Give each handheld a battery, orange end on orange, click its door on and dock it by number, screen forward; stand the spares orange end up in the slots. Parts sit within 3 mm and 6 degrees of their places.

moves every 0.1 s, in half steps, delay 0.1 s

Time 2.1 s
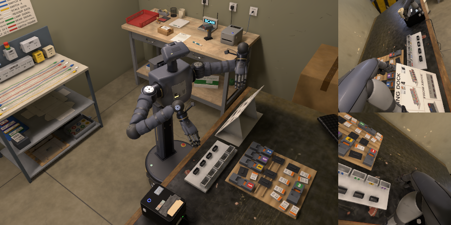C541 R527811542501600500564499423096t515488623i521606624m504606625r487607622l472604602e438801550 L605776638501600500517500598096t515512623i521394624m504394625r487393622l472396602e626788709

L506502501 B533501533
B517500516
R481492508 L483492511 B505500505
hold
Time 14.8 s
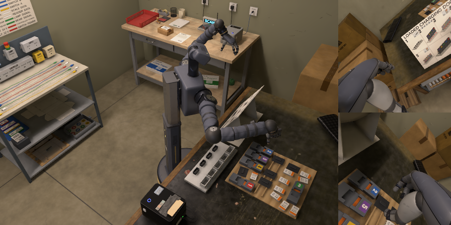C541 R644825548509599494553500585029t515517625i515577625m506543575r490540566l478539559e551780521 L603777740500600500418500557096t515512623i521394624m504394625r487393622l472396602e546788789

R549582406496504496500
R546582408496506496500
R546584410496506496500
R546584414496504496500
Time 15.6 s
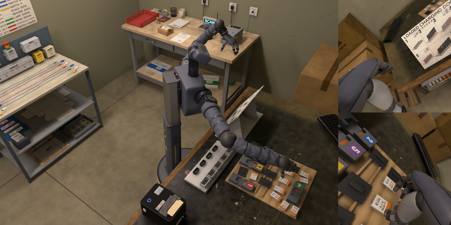C541 R662859512513599491559500581029t515516625i515577625m506543575r490540566l478539559e572792523 L603777740500600500418500557096t515512623i521394624m504394625r487393622l472396602e546788789

R507510491
R502502498
R500500500
hold
hold
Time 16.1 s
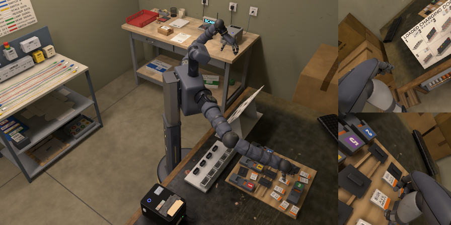C541 R664861509514598490560500580029t515516625i515577625m506543575r490540566l478539559e576794524 L603777740500600500418500557096t515512623i521394624m504394625r487393622l472396602e546788789

R500504502
R500508502
R502510502
R502512502
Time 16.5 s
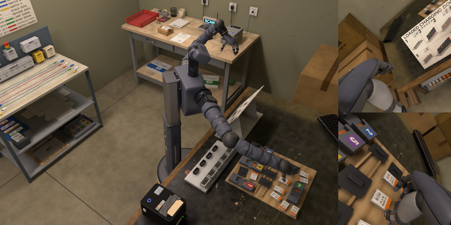C541 R664862510514598490560500580029t515516625i515577625m506543575r490540566l478539559e576794524 L603777740500600500418500557096t515512623i521394624m504394625r487393622l472396602e546788789

R502512502
R502512504
R502510504
R500510502
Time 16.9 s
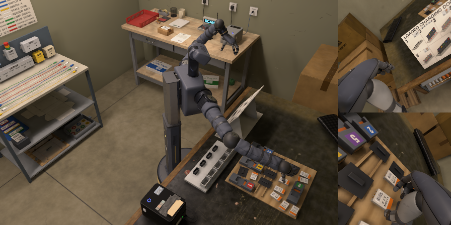C541 R664865510514598490560500580029t515516625i515577625m506543575r490540566l478539559e577795524 L603777740500600500418500557096t515512623i521394624m504394625r487393622l472396602e546788789

R500512500
R500512500
R500510500
R500510500
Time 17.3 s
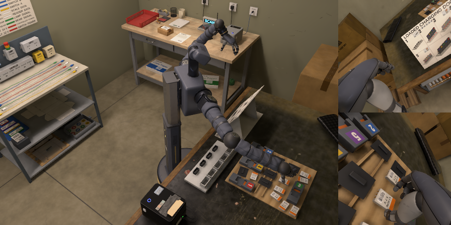C541 R664867510514598490560500580029t515516625i515577625m506543575r490540566l478539559e578795524 L603777740500600500418500557096t515512623i521394624m504394625r487393622l472396602e546788789

R500512500
R500512500
R500512500
R500512500
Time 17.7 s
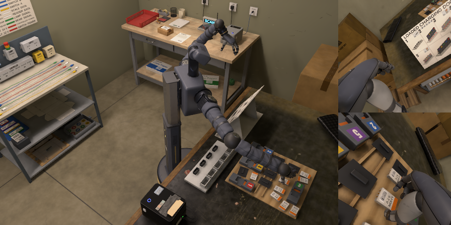C541 R664869510514598490560500580029t515516625i515577625m506543575r490540566l478539559e579796525 L603777740500600500418500557096t515512623i521394624m504394625r487393622l472396602e546788789

R500512500
R500510502
R500510502
R500510500
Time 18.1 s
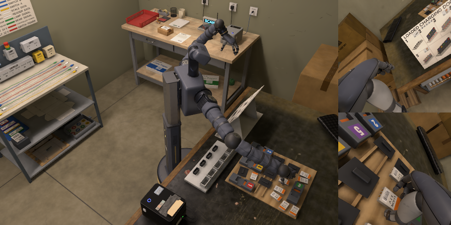C541 R664872511514598490560500580029t515516625i515577625m506543575r490540566l478539559e579797525 L603777740500600500418500557096t515512623i521394624m504394625r487393622l472396602e546788789

R500512500
R498514500
R500502498
hold
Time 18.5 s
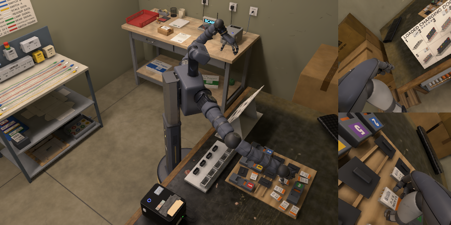C541 R664873511514598489560500580029t514516624i515577625m506543575r490540566l478539559e580797525 L603777740500600500418500557096t515512623i521394624m504394625r487393622l472396602e546788789

R502502498
hold
hold
hold
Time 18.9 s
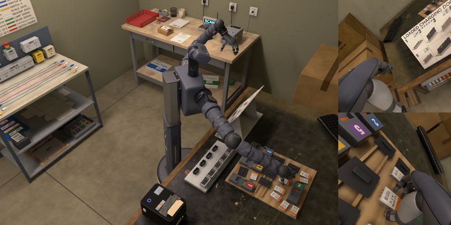C541 R664873511514598490560500580029t515516625i515577625m506543575r490540566l478539559e580797525 L603777740500600500418500557096t515512623i521394624m504394625r487393622l472396602e546788789

Rt501501500i500499500
R498502500t500505500i500495500
R496500500
Rt500505500i500495500
Rt501505500i500495500
Rt501505500i500495500
